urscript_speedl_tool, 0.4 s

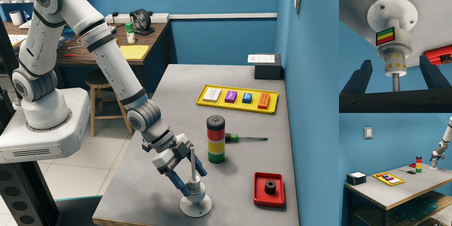R 6 654 617, 53 76 -37, 57 0 82, 72. Camera 748, -5 57 82, 100 9 0

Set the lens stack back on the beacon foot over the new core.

speedl(in_tool([0.071, 0.014, -0.080, -0.03, -0.08, -0.02]), a=5)
rq_move(87)
